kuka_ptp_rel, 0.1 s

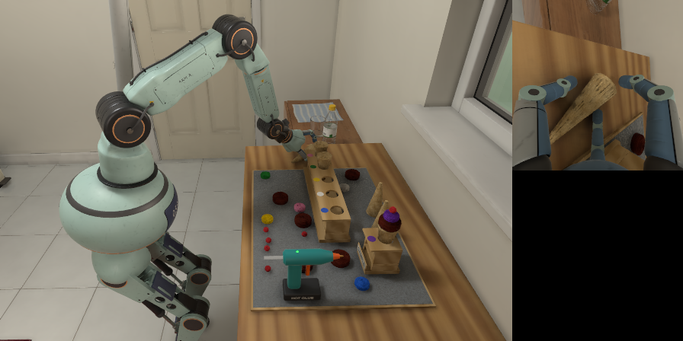R joints -29 50 106 -1 -33 56, 534 343 783, 63 42 -66, 75 -55 37, 70, tips 0 -43 147, 38 22 147, -37 21 147. Torso joints 259. Base. Camera 305 -843 1487, 1 83 -56, 100 -3 -3

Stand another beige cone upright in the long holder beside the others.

PTP_REL {A1 -0.17, A2 -0.46, A3 -4.00, A4 -0.08, A5 10.28, A6 0.41}
GRIP(70.7)
